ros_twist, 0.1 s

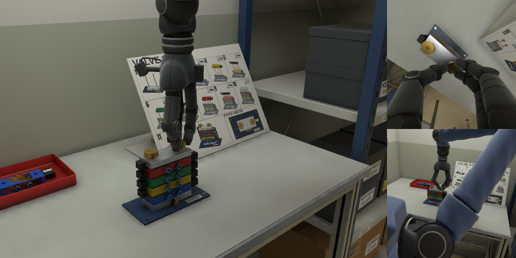R 629 -175 141, 0 1 -100, 47 -88 0, 14, tips 0 -19 176, 15 17 177, -15 17 177. Base. Camera 152 330 427, 61 -71 -36, -76 -65 0

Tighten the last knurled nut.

twist: {linear: {x: 0.004, y: 0.003, z: -0.004}, angular: {x: 0.03, y: -0.04, z: -1.82}}
gripper: {position: 0.000}
thumb: {thumb_x: 0.000, thumb_y: 0.000, thumb_z: 0.000}
index: {index_x: 0.000, index_y: 0.000, index_z: 0.000}
middle: {middle_x: 0.000, middle_y: 0.000, middle_z: 0.000}
cmd_vel: {linear: {x: 0.000, y: 0.000}, angular: {z: 0.00}}
